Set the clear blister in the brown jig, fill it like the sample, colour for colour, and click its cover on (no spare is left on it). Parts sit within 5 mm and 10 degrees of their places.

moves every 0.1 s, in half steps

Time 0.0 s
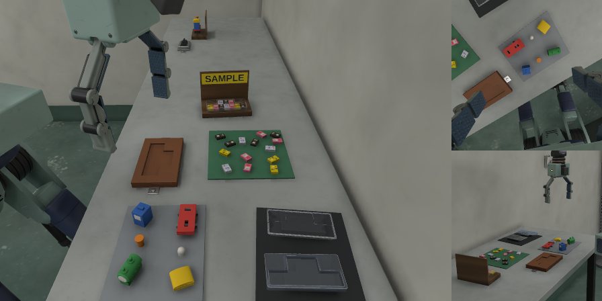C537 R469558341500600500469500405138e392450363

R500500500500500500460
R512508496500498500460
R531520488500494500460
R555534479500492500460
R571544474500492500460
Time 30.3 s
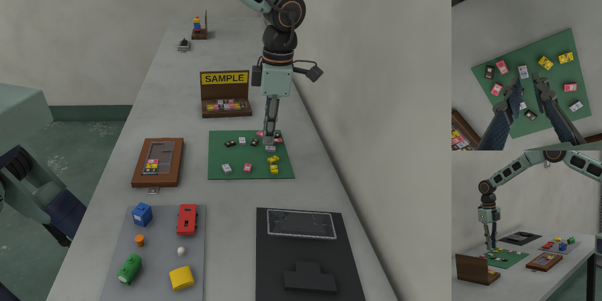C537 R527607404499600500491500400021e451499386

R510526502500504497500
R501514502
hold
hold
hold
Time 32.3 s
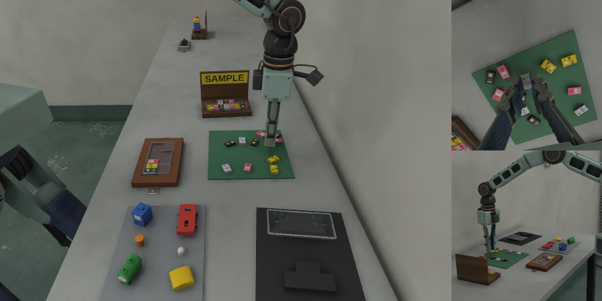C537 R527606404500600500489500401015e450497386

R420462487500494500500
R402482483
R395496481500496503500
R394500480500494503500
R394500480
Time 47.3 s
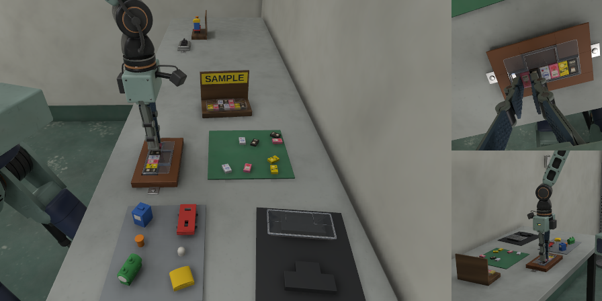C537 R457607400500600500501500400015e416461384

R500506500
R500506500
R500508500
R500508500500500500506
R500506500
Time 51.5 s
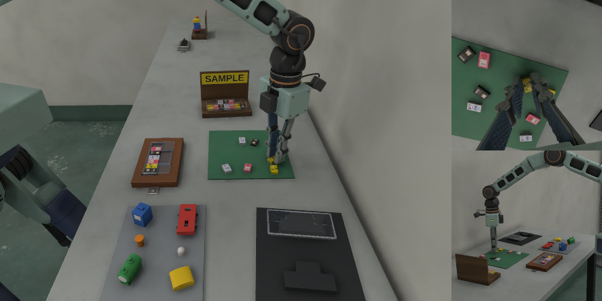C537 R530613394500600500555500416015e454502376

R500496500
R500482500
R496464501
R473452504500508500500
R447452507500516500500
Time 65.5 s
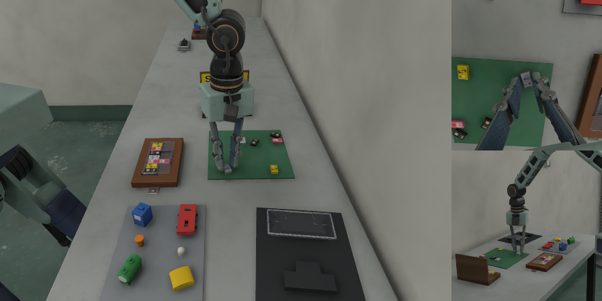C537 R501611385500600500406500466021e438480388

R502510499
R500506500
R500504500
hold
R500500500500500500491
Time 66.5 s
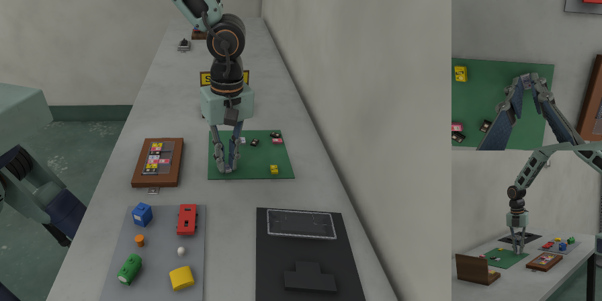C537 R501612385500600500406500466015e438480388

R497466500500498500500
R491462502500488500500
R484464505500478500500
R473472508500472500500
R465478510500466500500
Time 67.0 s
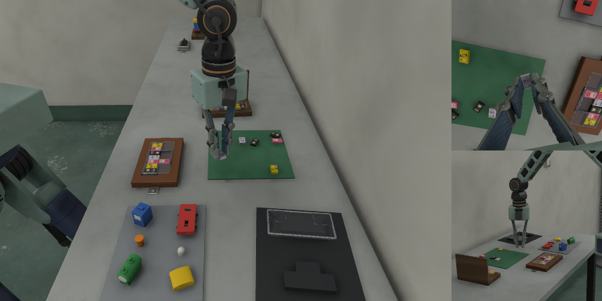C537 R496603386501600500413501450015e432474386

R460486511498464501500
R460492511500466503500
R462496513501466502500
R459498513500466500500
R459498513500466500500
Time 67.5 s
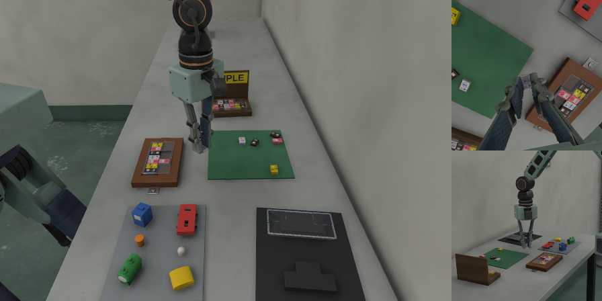C537 R485601390501600500434500424015e426468384

R457500514498464501500
R460500511498464501500
R459500513501466502500
R459500513501466502500
R459502513500466500500
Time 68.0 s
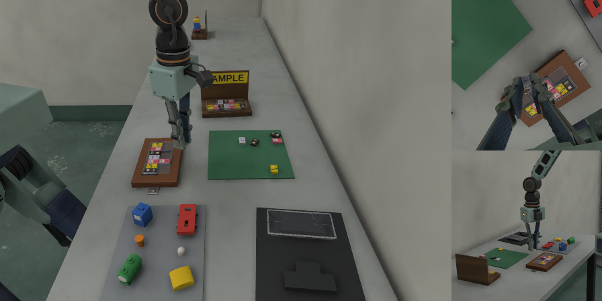C537 R474601393500600500463500407015e420463382

R459504513500466500500
R459508513501466502500
R462514510501464502500
R466518509500466500500
R479522506500472500500
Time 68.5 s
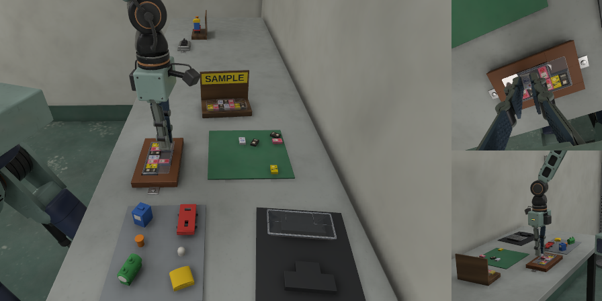C537 R464605396500600500494500400015e417461381

R493520503498478501500
R498514501500488500500
hold
R500500500500500500500
hold
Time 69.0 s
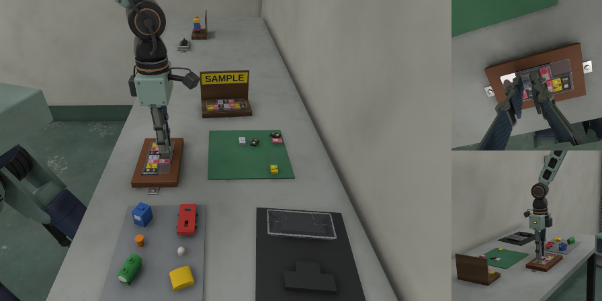C537 R464607396500600500502500400015e419463381

hold
R499502498
R499506498
R500508500
R500508500
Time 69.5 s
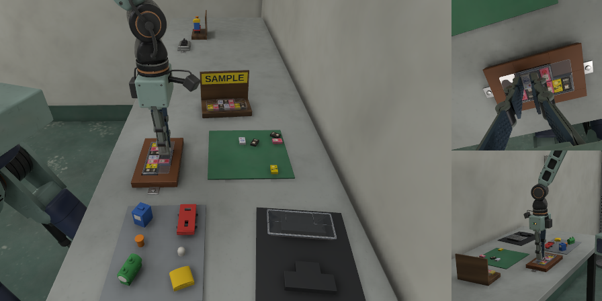C537 R464608396500600500502500400015e420463382

R500506500
R500506500500500500510
R500504500500500500506
hold
hold
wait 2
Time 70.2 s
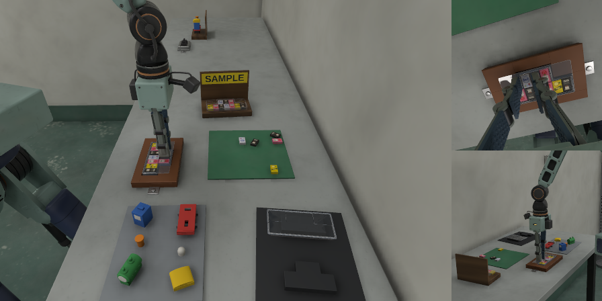C537 R464609396500600500502500400021e421464382

R504484502
R510468502500498500500
R529464507500488500500
R550472514500478500500
R563482518500470500500
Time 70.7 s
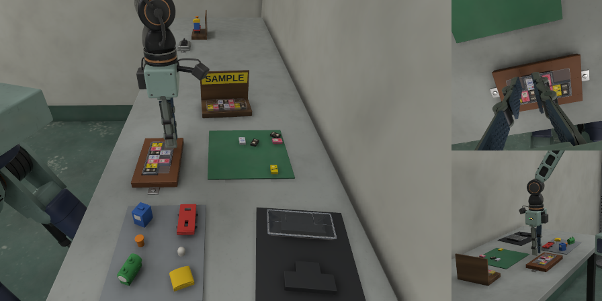C537 R470602398500600500510500401021e419463381

R567492520500466500500
R567498520499464498500
R567500520499466498500
R567500520502466499500
R567500520502466499500
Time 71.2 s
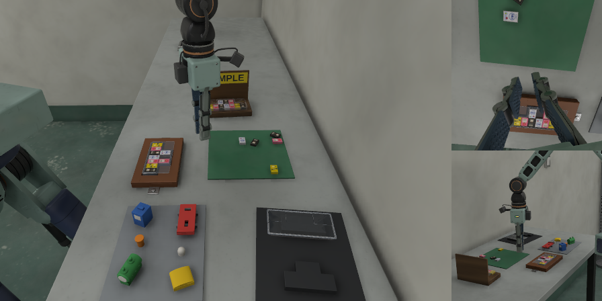C537 R488601403499600500541500409021e430470380

R569500519502464499500
R569500522500464500500
R569500519499466498500
R567502520500466497500
R566504519502466499500
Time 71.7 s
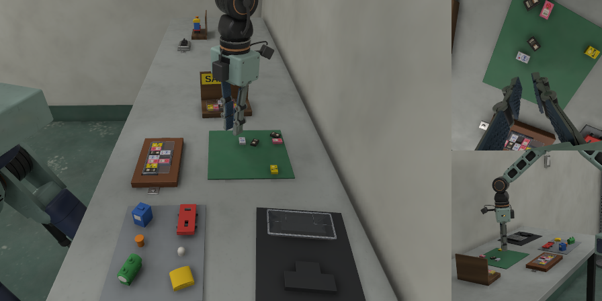C537 R507601408499600500569500427021e441481380

R566510519502466499500
R559526517500466497500
R545538515500466497500
R526538507499470498500
R510528502500478500500
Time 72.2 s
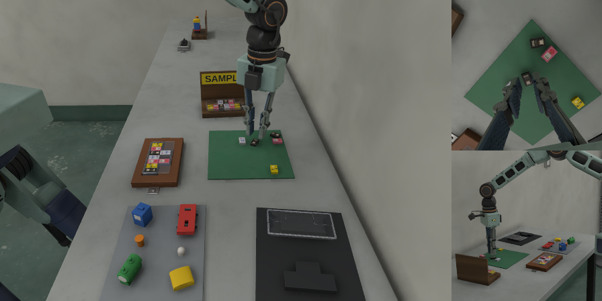C537 R520608412499600500588500452021e450495381

R500514500502488499500
hold
hold
hold
R500504503
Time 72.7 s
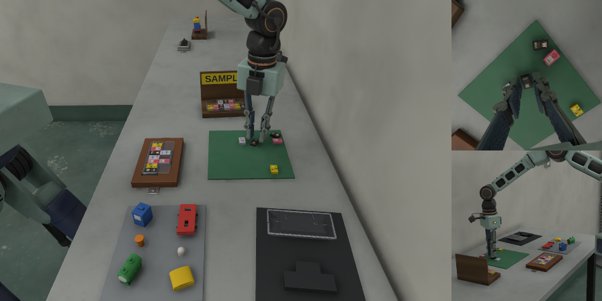C537 R520610412500600500590500457021e451496381

R500506503
R500508503500498500500
R500508500
R500508500
R500508500
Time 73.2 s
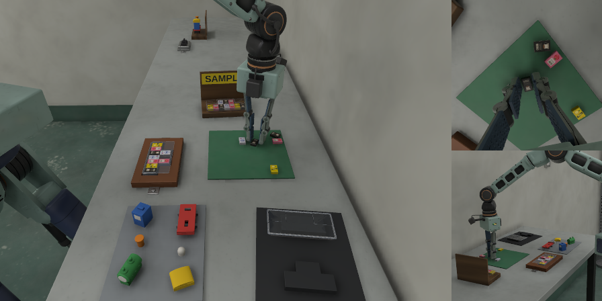C537 R520612413500600500591500458021e451497381

hold
hold
R500500500500500500491
hold
hold
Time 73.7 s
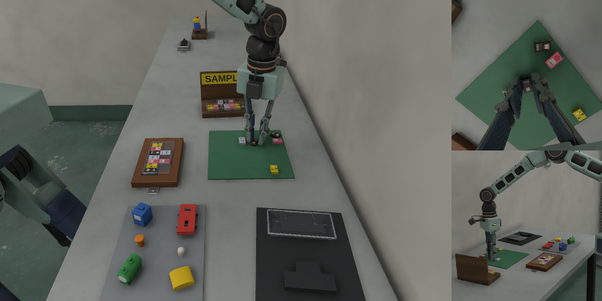C537 R520613413500600500591500458015e452498381

hold
R500496500
R500482500
R496466498500502500500
R481456492500512500500
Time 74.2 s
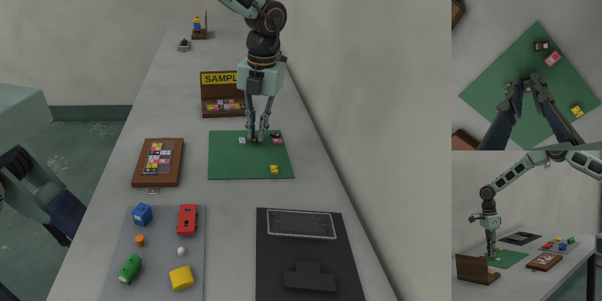C537 R520609412500600500590500457015e450495381

R463454486500522500500
R448464480498530501500
R438480478498534501500
R436492477501534502500
R433498474501534502500
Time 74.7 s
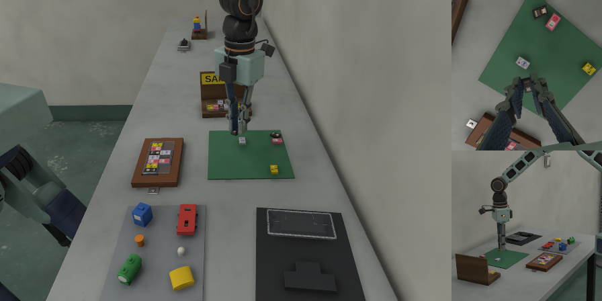C537 R506601408501600500576500435015e440480379

R432500473500536503500
R433500474498536501500
R434500476498534501500
R433500474498534501500
R433500474501536502500
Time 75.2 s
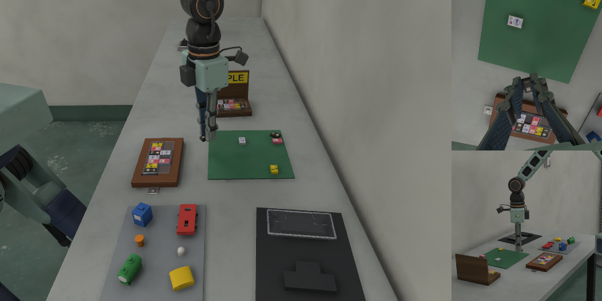C537 R488601400501600500550500413015e429469378

R433500474501536502500
R433502474500534503500
R434504476498534501500
R437512476500536500500
R445522480500534500500
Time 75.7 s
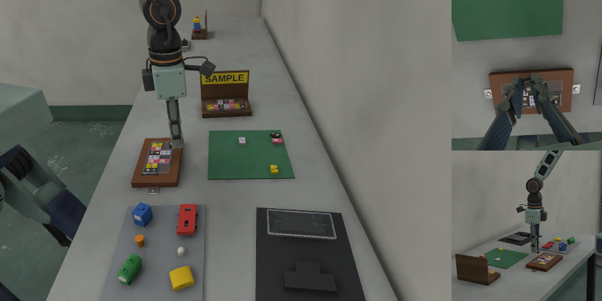C537 R470603394501600500519500402015e419462378

R467526488500528503500
R489522496500522503500
R499512498500512500500
R500504500
R500500500500500500500
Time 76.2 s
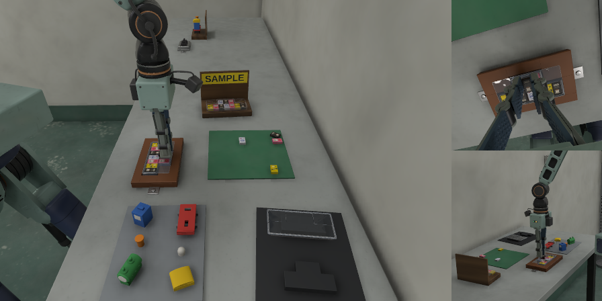C537 R465607392500600500502500400015e420463379

hold
hold
R500506500
R500510500
R501510502
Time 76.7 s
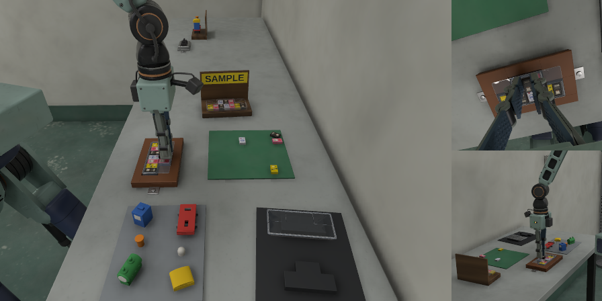C537 R465608392500600500502500400015e421463379

R501508502500502500510
R500504500500502500506
R500502500500500500500
hold
hold
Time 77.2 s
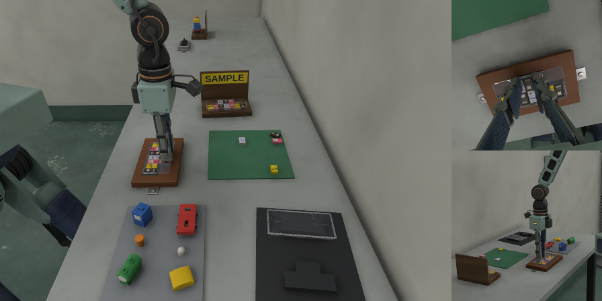C537 R466609392500600500501500400021e422464380

hold
R502484499
R508468494
R531462478500502500500
R553470460500502500540
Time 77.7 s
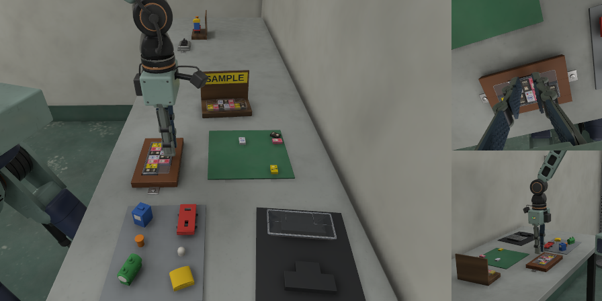C537 R470603389500600500501500400021e419462378

R574480446500502500540
R582492439500504500540
R588498437500504500540
R588500437500502500528
R585500437499502498500
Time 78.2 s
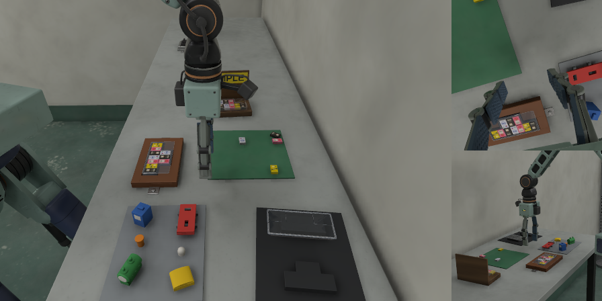C537 R492601373499600501498501400073e429468370

R587498436499504498500
R586498438499504498500
R588500437
R588500437499504498500
R585498437
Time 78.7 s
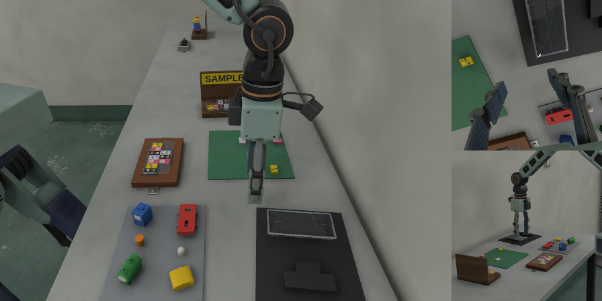C537 R516601355499600500495500400073e442481362

R586500438500504497500
R585504440
R571514448499502498500
R554522462499504498500
R532526479
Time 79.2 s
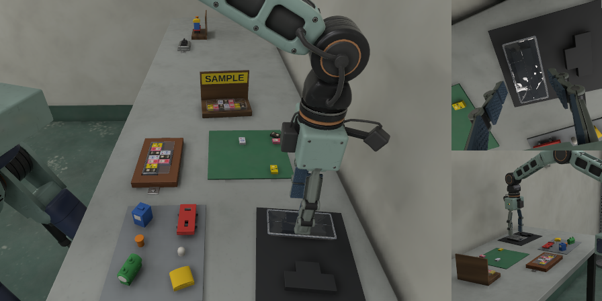C537 R534604342499600500492500400073e453501355

R512524493500502497500
R503514500500502497500
hold
hold
R500504500
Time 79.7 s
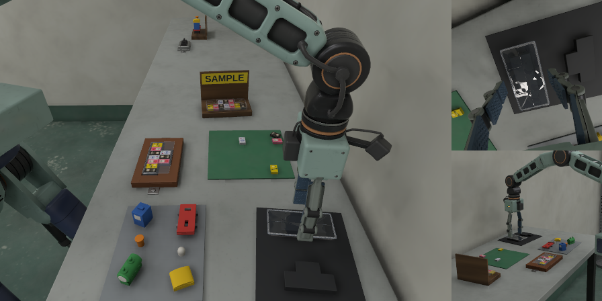C537 R535607341500600500491500400073e454504354

R500510500
R500514500
R501514502
R501510502
R500508500
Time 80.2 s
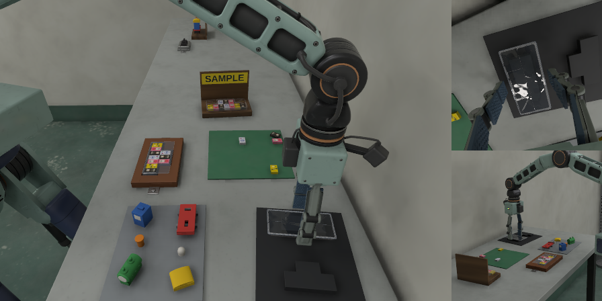C537 R535610341500600500491500400073e455505354

hold
hold
R500500500500500500486
hold
hold
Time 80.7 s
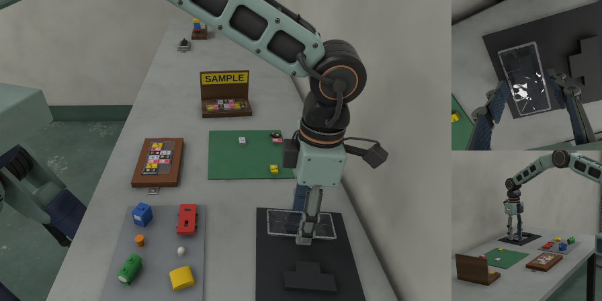C537 R535610341500600500491500400062e455505354

hold
R500496500
R498482501
R494466505500502500500
R474460518500512500500
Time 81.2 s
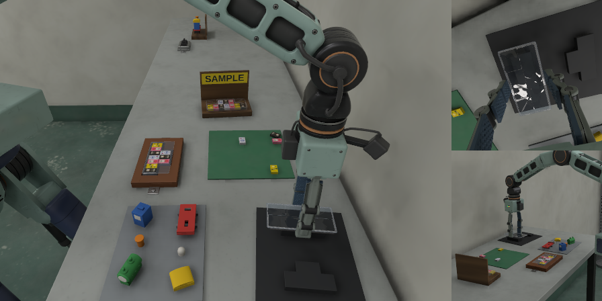C537 R534606342500600500489500401062e454503354

R451464534500524500500
R435474544498532501500
R431488545498536501500
R429498546501536502500
R428498548501536502500
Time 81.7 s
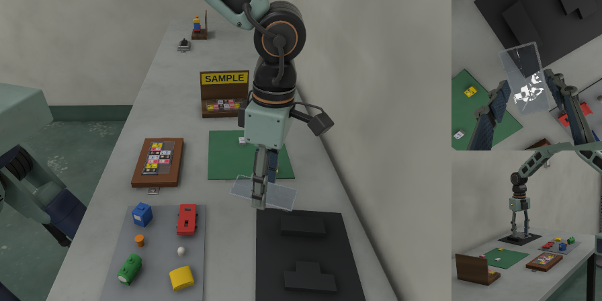C537 R516601354500600500459500409062e444484363

R428498548501538502500
R431498548501538502500
R431500548501536502500
R429500546498536501500
R428498548498538501500
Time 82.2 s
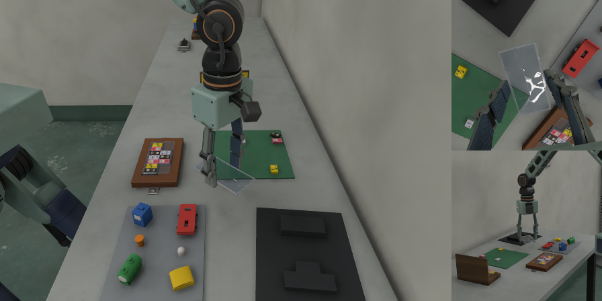C537 R497601367501600499430500428062e433472372

R429498549501538502500
R429500549501536502500
R428500548501536502500
R431498548501538502500
R429498546501538502500
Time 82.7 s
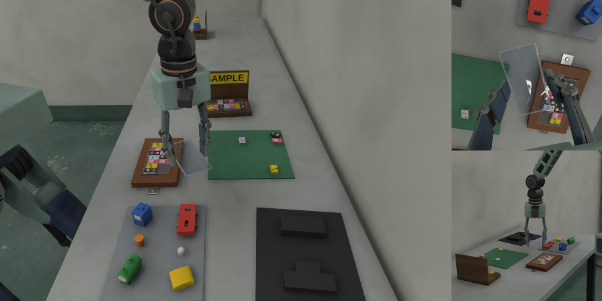C537 R478600380501600500409501458062e422464381

R428500548500536503500
R431504548500536503500
R438510544500538500500
R446516535500536500500
R468520521501530502500
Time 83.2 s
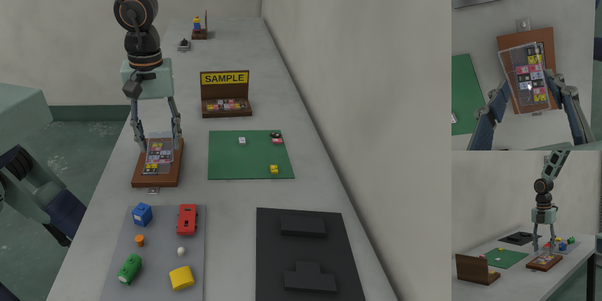C537 R461603392501600500400501490062e412460388

R489522509501522502500
R500514500501512502500
hold
R500500500500500500500
hold
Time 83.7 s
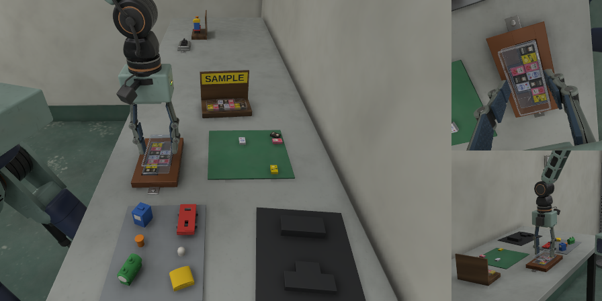C537 R461605392500600500400500498062e413461390

hold
R499508498
R499514498
R499518498
R500516500
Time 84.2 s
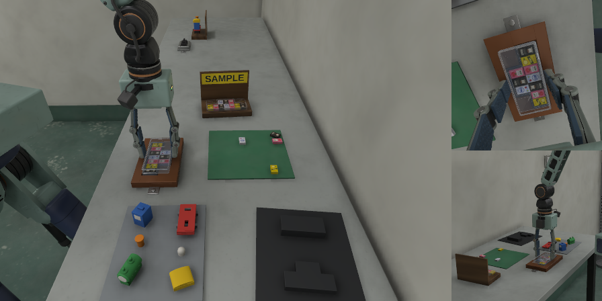C537 R461608392500600500400500498062e415462390

R500512500
R500508500500500500508
hold
hold
hold
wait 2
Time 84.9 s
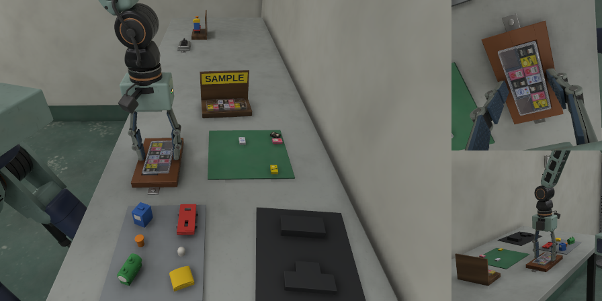C537 R461610392500600500400500498070e417463391

R500490500
R500484500
R500486500
R501492502
hold
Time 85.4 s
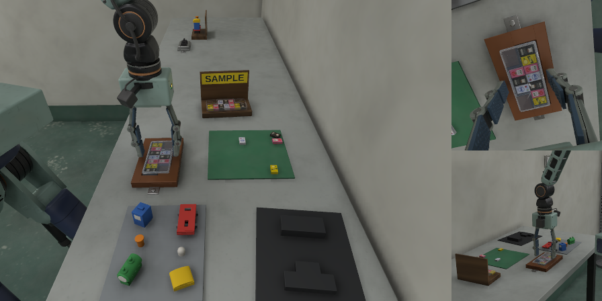C537 R461607392500600500400500498070e415462390

R501498502
hold
R500500500500500500466
hold
hold
hold
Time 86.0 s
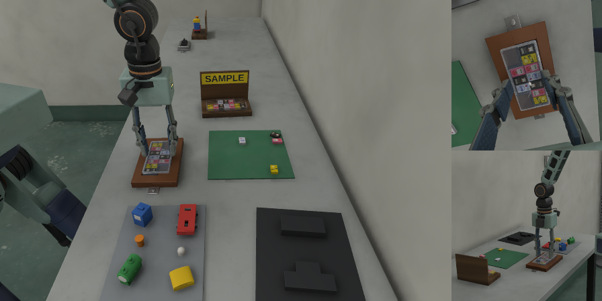C537 R461607392500600500400500498044e415462390

hold
hold
R500502500
R500508500
R500512500
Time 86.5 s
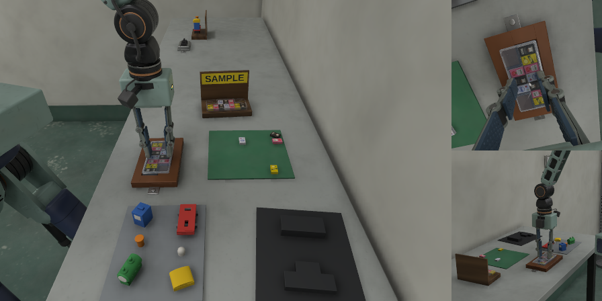C537 R461608392500600500400500498036e415462390

R500512500
R500512500
R500518500
R500522500
R497526500
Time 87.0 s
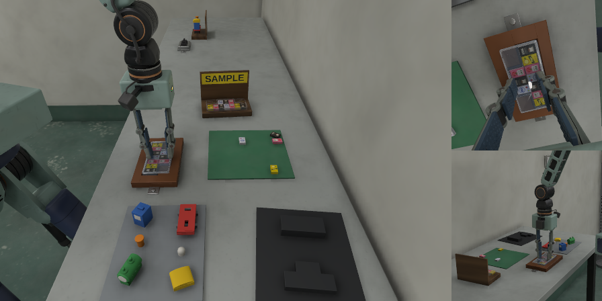C537 R461609392501600500400501498036e416463391

R497532500
R498534501
R500536500
hold
R500532500
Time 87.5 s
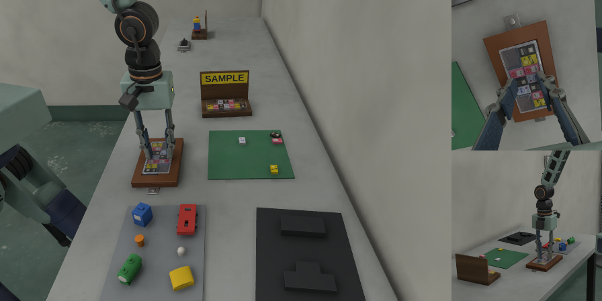C537 R461609392500600500400500498037e417463391

R498524501
R498516501
R498508501
R500504500
hold
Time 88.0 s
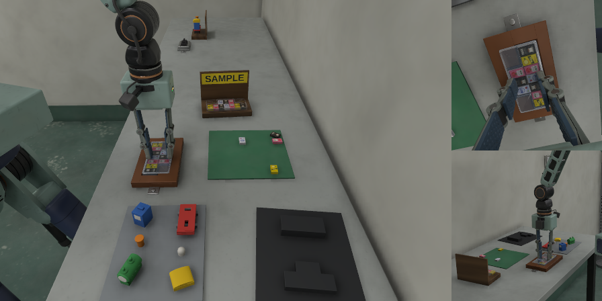C537 R461609392500600500400500498036e416463391

hold
R498484501
R498462501
R499448498
R499446498500500500540
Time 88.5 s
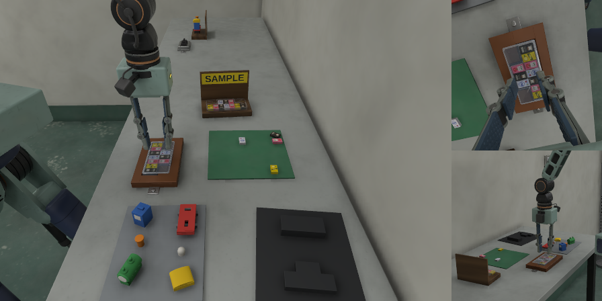C537 R461600392500600500400500498036e410459389

R500448500500500500540
R500450500498500501540
R500452500498500501540
R500458500500500500533
R500474500
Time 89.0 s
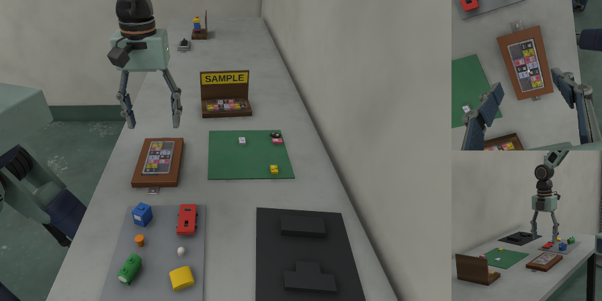C537 R461587392500600500400500498090e400454384

hold
hold
hold
hold
hold
